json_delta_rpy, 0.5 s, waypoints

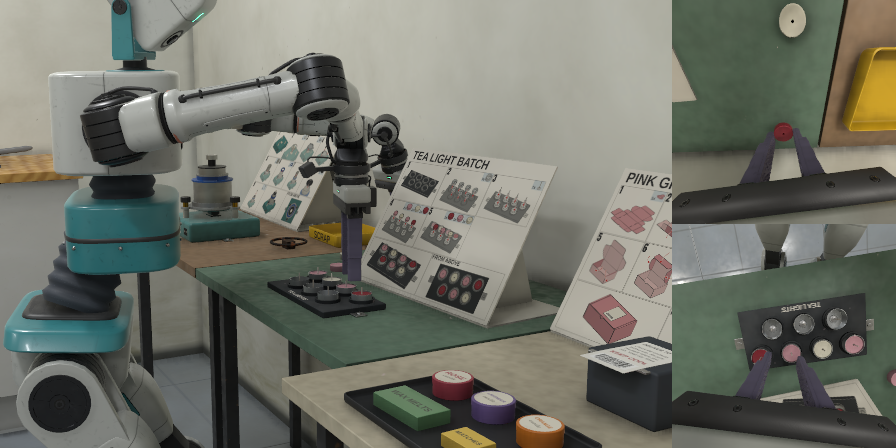R 451 -27 859, 0 0 -100, 0 100 0, 46. L 675 381 848, 28 13 -95, -42 91 0, 33. Base. Camera 145 -1644 1242, 17 97 -18, 99 -17 -1

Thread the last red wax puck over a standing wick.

{"right": {"position": {"x": 53.7, "y": -100.6, "z": 40.0}, "rotation": {"roll": -0.3, "pitch": 0.0, "yaw": 0.0}}, "left": {"position": {"x": -82.5, "y": -67.0, "z": 30.0}, "rotation": {"roll": -0.1, "pitch": 0.1, "yaw": 0.0}, "grip": 0.24}, "base": {"forward": -0.3, "left": -0.1, "turn_left": 0.0}}
